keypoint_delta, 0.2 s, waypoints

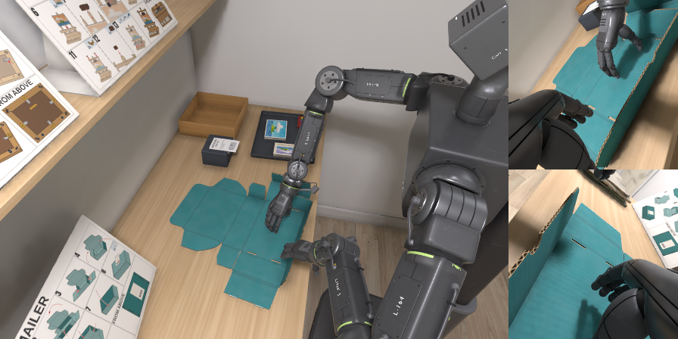R 104 928 716, 1 100 0, -59 1 -81, 74, tips 13 -4 104, 18 82 105, 3 83 105, -11 83 102, -23 82 89. L 147 847 512, 0 100 0, 71 0 -70, 81, tips 13 11 103, 18 -89 104, 3 -90 105, -11 -90 102, -24 -88 86. Base. Camera 1763, 1 69 73, 100 -1 0

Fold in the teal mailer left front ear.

R503526500502500503496499496t500500500i500500500m500499500r500500500l500502499 L524513478506500512494500485t500499500
